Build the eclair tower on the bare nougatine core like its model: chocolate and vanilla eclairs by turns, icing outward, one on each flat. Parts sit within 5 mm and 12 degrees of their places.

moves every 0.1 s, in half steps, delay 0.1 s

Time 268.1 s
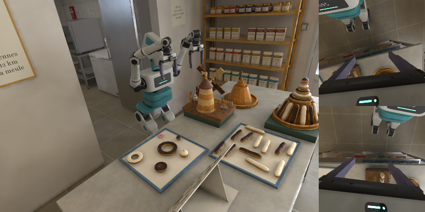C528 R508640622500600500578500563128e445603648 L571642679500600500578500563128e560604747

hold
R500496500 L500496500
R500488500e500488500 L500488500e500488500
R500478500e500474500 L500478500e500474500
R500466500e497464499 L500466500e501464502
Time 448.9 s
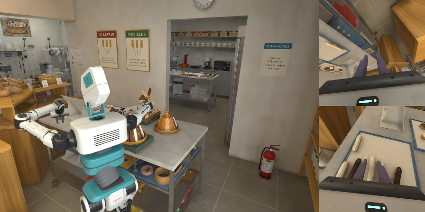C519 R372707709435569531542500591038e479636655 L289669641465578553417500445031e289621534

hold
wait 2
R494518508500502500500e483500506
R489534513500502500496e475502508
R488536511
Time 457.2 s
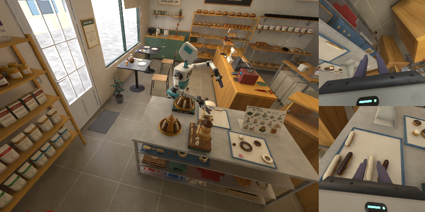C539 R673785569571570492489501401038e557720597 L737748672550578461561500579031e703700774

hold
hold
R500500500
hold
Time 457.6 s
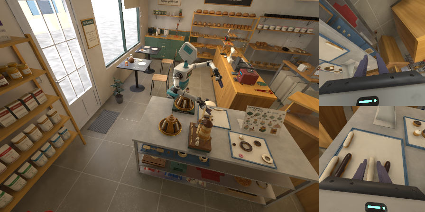C539 R674787569572569491488500401038e557720597 L737748672550578461561500579031e703700774

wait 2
R504516498
R508534497500502500496
R510536497
R508528499
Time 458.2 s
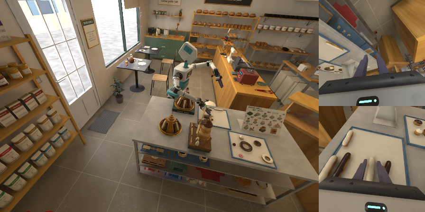C539 R676791569571569491487500401038e560722597 L737748672550578461561500579031e703700774

R504518498
R502512500
R500506500500500500496
hold
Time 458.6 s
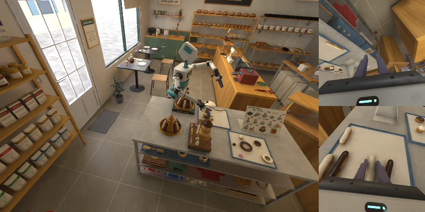C539 R676795568571569491487500401030e561723597 L737748672550578461561500579031e703700774

R500502500500500500496
hold
R500502500500500500496
hold
R500498500500500502496
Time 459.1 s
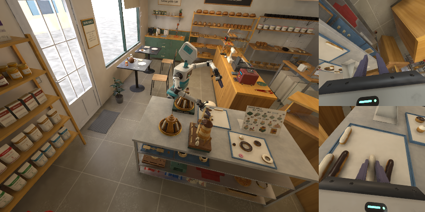C539 R676795568572569491487500401027e561723597 L737748673550578461561500579031e703700774

R500484500
R498462500500500500496
R490440499500500502500
R478428498501500508500
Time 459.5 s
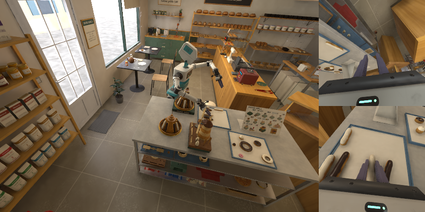C539 R676790568571570491487500401025e559720597 L737748672550578461561500579031e703700774

R444426493502502518496
R411432490505502531500
R395436486505500537500e463468509
R393438486506500539500e477466508
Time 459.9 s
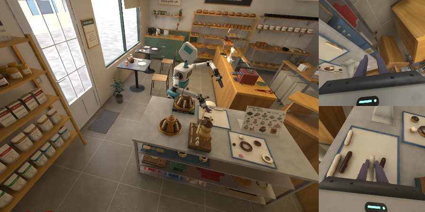C539 R662774567559581491486500401024e551714598 L737748672550578461561500579031e703700774

R393436486506500539500
R395432488506498539500
R401432489505498537500
R408438491503498532500
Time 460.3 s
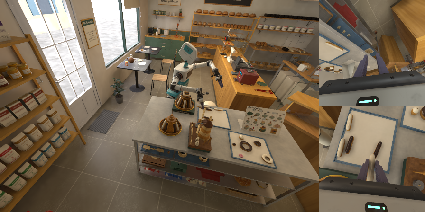C539 R639760564535594495486500401024e549709599 L737748672550578461561500579031e703700774

R422452493504500526500
R438464492504500520500
R466480495
R490494499499500506500
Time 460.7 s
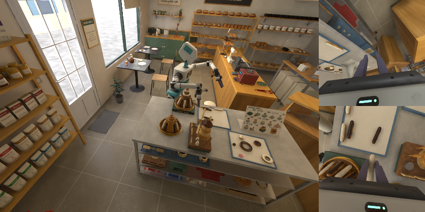C539 R623750562519598498487501401024e549706600 L737748672550578461561500579031e703700774

hold
hold
R500500500 B499500499
B499500491
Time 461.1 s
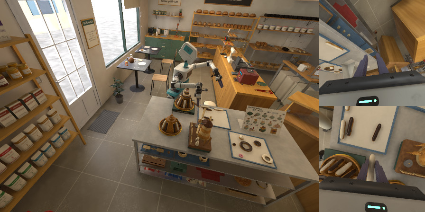C539 R623750562517599497487500401024e549705600 L737748672550578461561500579031e702700774

B499500475
R498500498 L498500498 B498500458
R496502498 B497500445
R494500499 L496498498 B497500437
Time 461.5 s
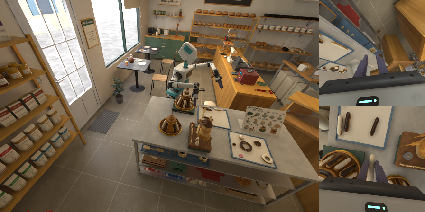C539 R607750560516599496478500403024e533706605 L731748659546578457568500573031e706700760

B497500435
B497500440
L502500500 B498500450
B499501464
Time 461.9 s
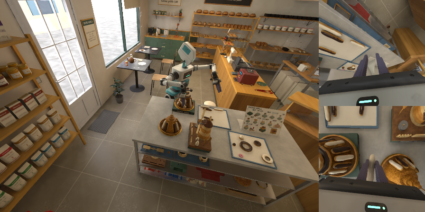C539 R572750560516598493460500408024e510706618 L713748634537578449580500559031e708700739

R504500500 B499501481
L504502502
R504498500 L504500504
hold
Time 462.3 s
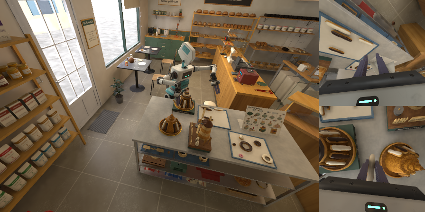C539 R564750561515598492455500411024e507706620 L708748628535578447583500555031e708700735

hold
hold
R500500500
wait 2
R494502497502514504500
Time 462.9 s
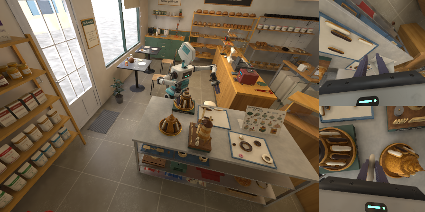C539 R565750561515599492455500411024e507705620 L708748628535578447583500555031e708700735

R488502495505530507500
R483504492507544509500
R479508490509554511500
R477510490511562511500
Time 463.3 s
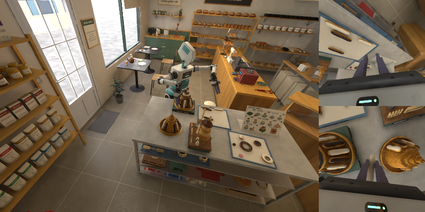C539 R562751560508599494434501425024e510704619 L708748628535578447583500555031e708700735

R477512490511568509500
R477516492509570507500
R479520492508570505500
R479522490508570503500e511498495
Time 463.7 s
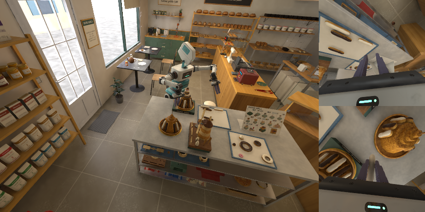C539 R557754558501600500406500467024e514704617 L708748628535578447583500555031e708700735

R479522490508572503500e511498495
R477522488506572501500e504504496
R475524488506572499500e500510496
R471522483506572497500e500508496
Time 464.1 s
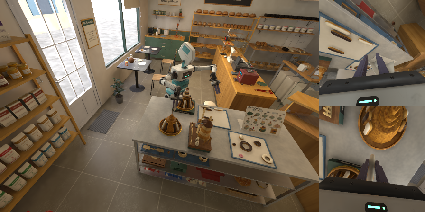C539 R552759555501600505402500520024e515705616 L708748628535578447583500555031e708700735

R472520481506570497500
R468520481506570497500
R464518479507572495500
R462514476507572493500
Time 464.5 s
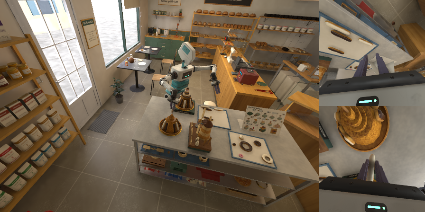C539 R545763551508599508427500568024e515707616 L708748628535578447583500555031e708700735

R460514474507570491500
R460514472505570488500
R459514470503570488500
R457514468501570486500
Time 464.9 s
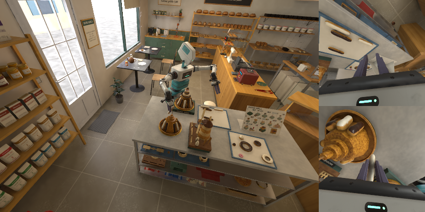C539 R536767546520598506472500596024e513710616 L708748628535578447583500555031e708700735

R457514466501570486500
R455516464499570486500
R457522462497570486500
R463526462495562487500
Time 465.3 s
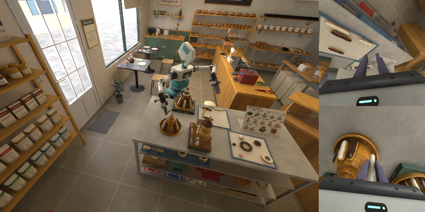C539 R527770538530595492525500597024e507713619 L708748628535578447583500555031e708700735

R469530465493552489500
R483536472495538493500
R492536479496524496500
R499524488498512498500
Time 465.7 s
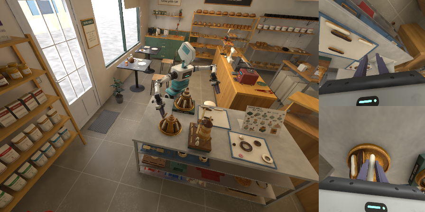C539 R521778531531592478557500582024e502717621 L708748628535578447583500555031e708700735

hold
hold
hold
hold
R502518498496498504500
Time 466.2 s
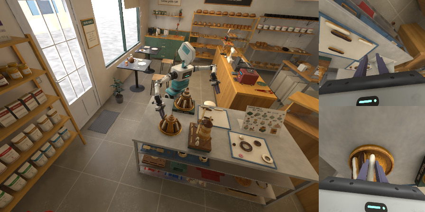C539 R521780530531592476560500580024e502717621 L708748628535578447583500555031e708700735

R506534499493496505500
R506536499496496504500
R504530496498498502500
R502520496
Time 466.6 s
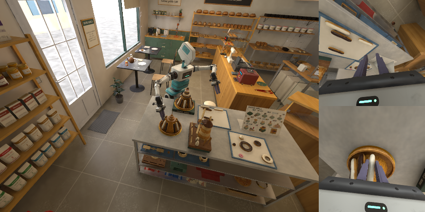C539 R522786530529592474558505582024e501719622 L708748628535578447583500555031e708700735

R502512498500500500510
R502504500500500500507
hold
hold
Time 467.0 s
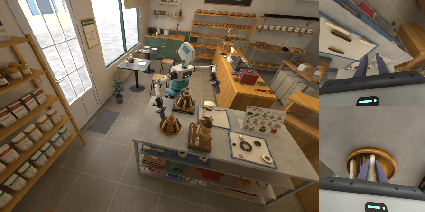C539 R523788529529592474558505582034e501720622 L708748628535578447583500555031e708700735

hold
hold
hold
hold
R491486505
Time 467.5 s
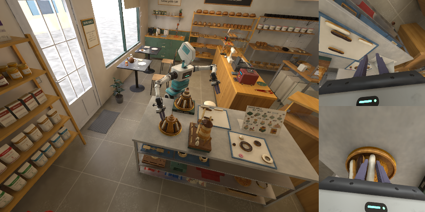C539 R523788529529592474558505582031e501720622 L708748628535578447583500555031e708700735

R483468514
R475450526502494500500
R477442534506484501500
R488456541509462507500
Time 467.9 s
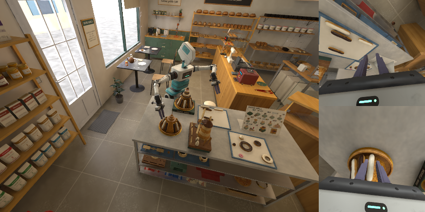C539 R518779534530593477553504585031e497718625 L708748628535578447583500555031e708700735

R504476545511442513500e530478481
R516488544509432515500e534476477
R520492540507428515500
R523498538505428515500
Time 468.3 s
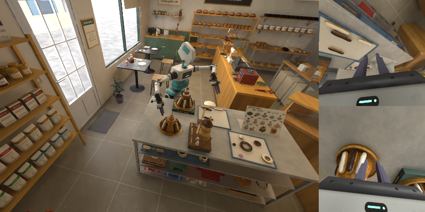C539 R520775544527596497507501600031e503714621 L708748628535578447583500555031e708700735

R527502537503428514500
R531500533499428514500
R535500529495428512500
R542498526493428511500
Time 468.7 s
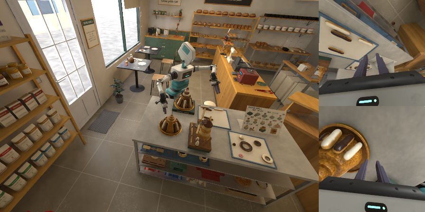C539 R527775551515599507454500589031e505713620 L708748628535578447583500555031e708700735

R548498523493428509500
R555498517493428507500
R557498513493426505500
R557496511491426505500
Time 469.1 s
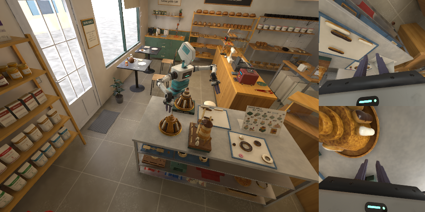C539 R538774555504600507414500551031e506712619 L708748628535578447583500555031e708700735

R555494511490428503500e509490495
R551494509490428501500e504488500
R547494508490428499500
R545494508488428499500
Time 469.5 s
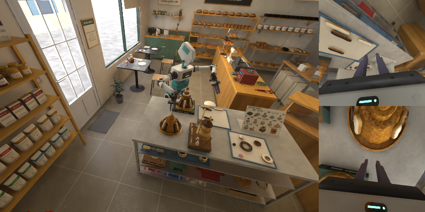C539 R550773557500600500400500499031e507710619 L708748628535578447583500555031e708700735

R541492508488428497500
R539492510488428495500
R535494509489430493500
R535494509491432491500
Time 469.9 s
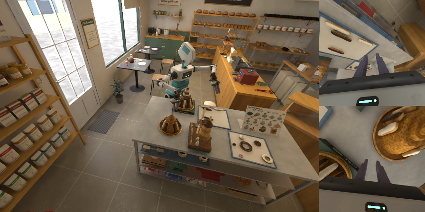C539 R559771559505600491415500447031e505711620 L708748628535578447583500555031e708700735

R531494511493438491500
R525494508493450493500
R518496506494464495500
R510498503498480496500
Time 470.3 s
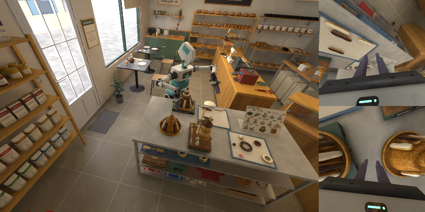C539 R564770561513599490442499419031e503713621 L708748628535578447583500555031e708700735

hold
hold
B500500501
B500500511
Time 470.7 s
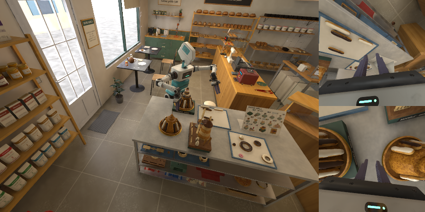C539 R565770561515598490444500417031e503713621 L708748629535578447583500555031e708700736

B501500529
L504500502 B502500545
R506498501 B502500551
B501500547
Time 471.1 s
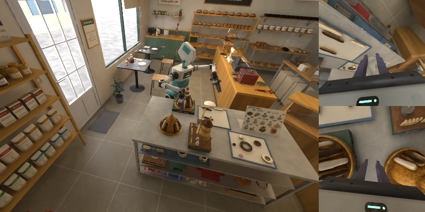C539 R586770559516598492454500411031e517713612 L721748644541578452576500565031e708700750

B501500534
R496502500 B500500515
R494502499 L496500496
hold
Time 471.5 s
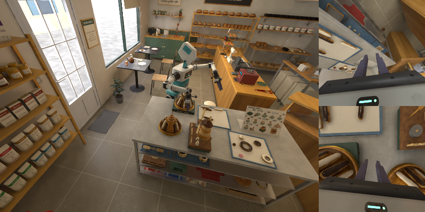C539 R596770560516599493460500409031e525713608 L726748652543578454572500569031e706700757

hold
hold
hold
hold
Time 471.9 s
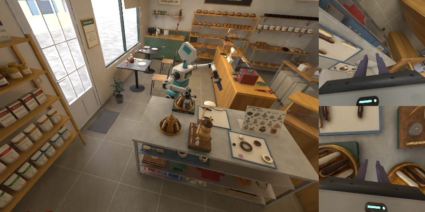C539 R596770560516598493459500409031e524713608 L726748652543578454572500569031e706700757

R526506496497498492507
R557512493492498483500
R581518490488496475500
R600520487487496469500
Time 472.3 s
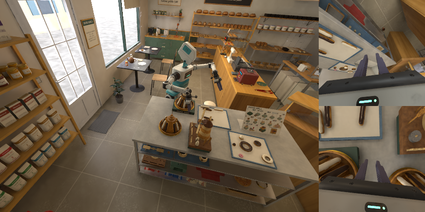C539 R606773558527596488461500408031e526714608 L726748652544578454572500569031e706700757

R614522487487496467500
R624522490487496467500
R627518492487500467500
R629512496487502469500e554500485
